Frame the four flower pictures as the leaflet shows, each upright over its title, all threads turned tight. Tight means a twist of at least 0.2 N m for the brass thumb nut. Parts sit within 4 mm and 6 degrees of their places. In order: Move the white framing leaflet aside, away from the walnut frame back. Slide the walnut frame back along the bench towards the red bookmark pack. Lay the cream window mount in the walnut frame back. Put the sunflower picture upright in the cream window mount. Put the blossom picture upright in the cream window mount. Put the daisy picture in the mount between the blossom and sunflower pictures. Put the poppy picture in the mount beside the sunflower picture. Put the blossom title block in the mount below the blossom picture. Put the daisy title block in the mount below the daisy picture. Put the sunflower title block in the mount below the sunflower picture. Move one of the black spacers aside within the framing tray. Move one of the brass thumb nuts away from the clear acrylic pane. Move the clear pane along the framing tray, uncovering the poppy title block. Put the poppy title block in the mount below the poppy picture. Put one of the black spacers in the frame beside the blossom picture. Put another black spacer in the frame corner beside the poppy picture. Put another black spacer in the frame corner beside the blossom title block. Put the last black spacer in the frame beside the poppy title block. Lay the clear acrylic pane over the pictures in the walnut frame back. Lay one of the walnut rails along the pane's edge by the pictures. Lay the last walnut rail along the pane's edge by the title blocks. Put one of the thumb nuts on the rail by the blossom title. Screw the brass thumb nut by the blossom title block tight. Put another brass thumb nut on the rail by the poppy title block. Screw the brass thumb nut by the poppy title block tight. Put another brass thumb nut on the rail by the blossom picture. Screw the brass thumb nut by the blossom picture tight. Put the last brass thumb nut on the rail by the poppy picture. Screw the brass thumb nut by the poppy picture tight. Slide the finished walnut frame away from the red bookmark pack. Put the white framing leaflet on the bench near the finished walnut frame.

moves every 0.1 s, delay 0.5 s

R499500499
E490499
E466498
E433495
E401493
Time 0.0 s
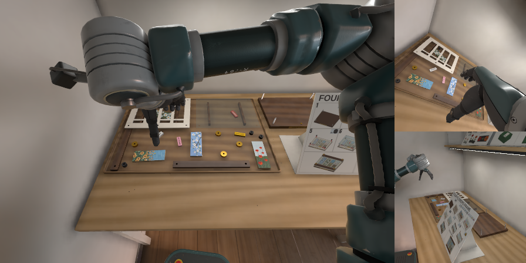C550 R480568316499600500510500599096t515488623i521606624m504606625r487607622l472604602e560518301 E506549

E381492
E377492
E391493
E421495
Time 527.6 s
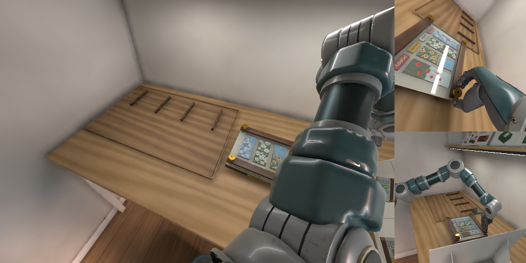C547 R616621345501600500422500562031t515523625i523570626m506570625r490540566l479539560e574523321 E462546

R500499498500446500500
R499498499500449500500
R499499499499468500500
R498499499499488500500
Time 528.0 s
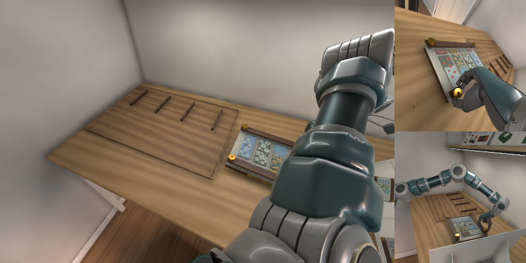C547 R615620345500600500401500485031t515523625i523570626m506570625r490540566l479539560e577530321 E462546

R500500498
hold
hold
hold
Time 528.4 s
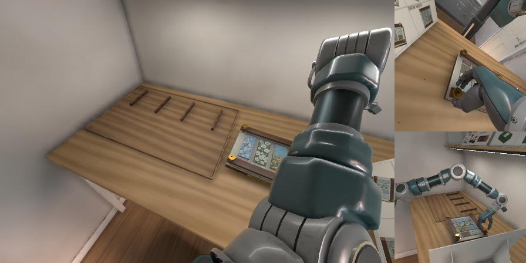C547 R616620345500600501447500415031t515523625i523570626m506570625r490540566l479539560e574529323 E462546

R498499498
R498499497
hold
hold
hold
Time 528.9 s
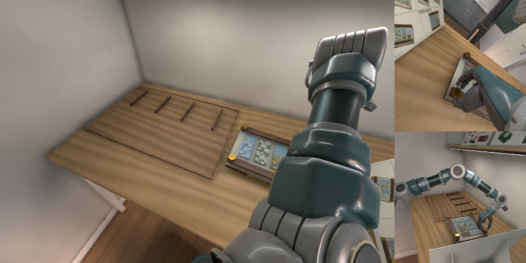C547 R616620345500600500450500413031t515523625i523570626m506570625r490540566l479539560e573529324 E462546

R501499499
R502499499t500504500i500496500m500497500
Rt500506500i500494500m500495500
R500499499t500506500i500494500m500495500
Rt500506500i500494500m500494500
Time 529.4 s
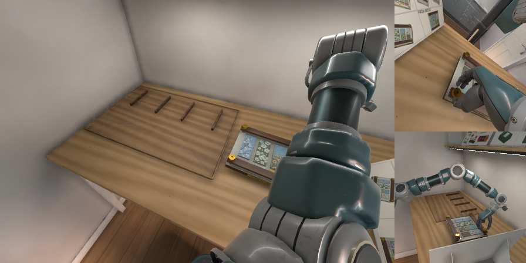C547 R615620345500600500450500413031t515523625i523570626m506570625r490540566l479539560e573529324 E462546

Rt500503499i500498499m500499499
Rt500507497i500496498m500497498r500501499l500500498
Rt501513496i499494498m500495498r500500497
Rt501514496m500494498l501500497
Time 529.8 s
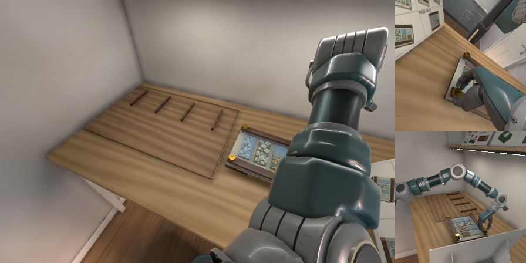C547 R616620345500600500450500413023t515527625i523565626m506566626r490540566l479539560e573529324 E462546

R499499498500504500500i499493498r500500497
R499499498501525500500t501514496m500494498r500500497l501501497
R500499498501547500500r500500497e522511489
R499499498500558500500r500500497l500500498
R499499498500560500500r500501497l500500498
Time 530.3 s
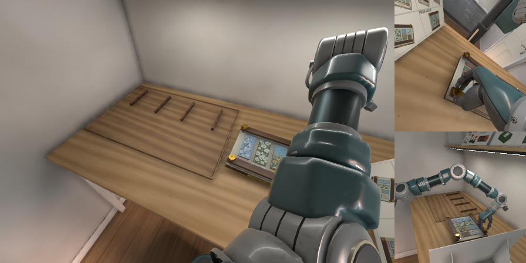C547 R616620345500600500450500413018t515530624i524563625m506564625r490540564l479539558e573529324 E462546

R498499498501560500500e508490491
R498499498501560500500t503514496r500501498l500501498
R498499499500560499500
R498499499500560499500e490478497
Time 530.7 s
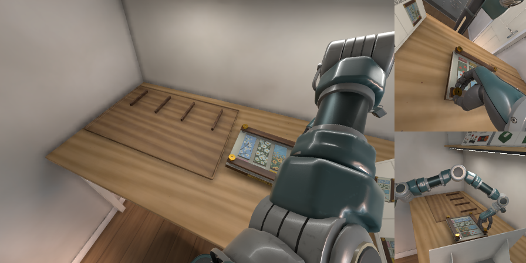C547 R616620345500600500423500436017t515530624i524562625m506563625r490540561l479540555e578531321 E462546

R498499498500560499500r499501499l500501499
R498499498500560499500e483476498
R498499498501560499500
R498498499501560499500t504514496r500502499e476478500
